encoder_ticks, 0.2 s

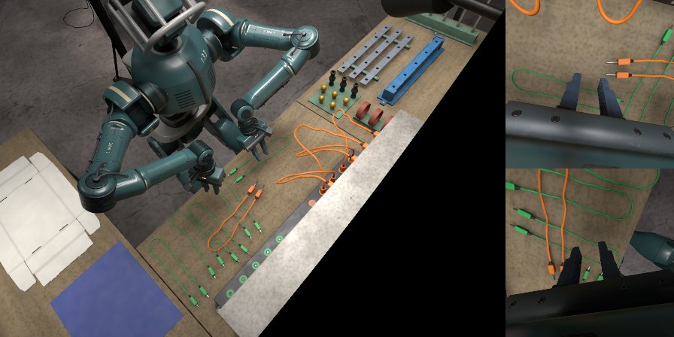R joints 111 49 -124 135 -97 73 -27, 319 -199 134, 4 -10 -99, -93 -37 0, 27. L joints 98 18 -109 123 -114 76 -76, 370 19 133, 35 -3 -94, -10 -99 -1, 27. Torso joints 395. Base. Camera 821 -436 1134, -38 34 -86, 77 63 -9
3311,2601,632,3588,950,2876,1735,27,3159,2251,803,3446,752,2914,1186,27,395,0,0,2048

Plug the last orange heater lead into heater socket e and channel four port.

3311,2602,632,3588,950,2876,1735,27,3158,2251,803,3446,752,2914,1186,27,395,2,-30,2054
